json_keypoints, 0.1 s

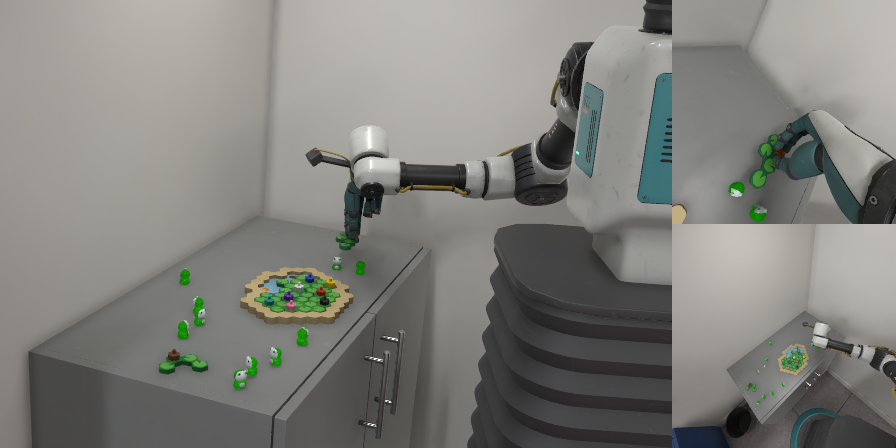R 347 -583 62, 0 0 -100, 0 -100 0, 8, tips 16 36 125, 24 57 125, 7 61 126, -10 40 59, -21 39 53. Base. Camera 390 1076 607, 0 -95 -31, -100 -2 7
{"arm": {"points": [347.9, -583.5, 181.6, 347.5, -569.2, 61.6, 347.4, -597.3, 61.6], "thumb": [15.6, 35.6, 124.7], "index": [24.1, 56.8, 125.2], "middle": [6.7, 60.6, 125.9], "ring": [-9.6, 40.1, 58.7], "little": [-20.9, 39.0, 53.4]}, "base": [0.0, 0.0, 0.000]}

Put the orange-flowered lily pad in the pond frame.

{"arm": {"points": [370.5, -566.8, 181.9, 366.8, -557.1, 62.0, 373.1, -576.1, 61.9], "thumb": [16.4, 47.7, 120.7], "index": [23.2, 52.0, 123.8], "middle": [6.3, 52.8, 122.9], "ring": [-9.6, 41.1, 57.1], "little": [-20.9, 40.0, 51.7]}, "base": [0.0, -0.1, 0.000]}
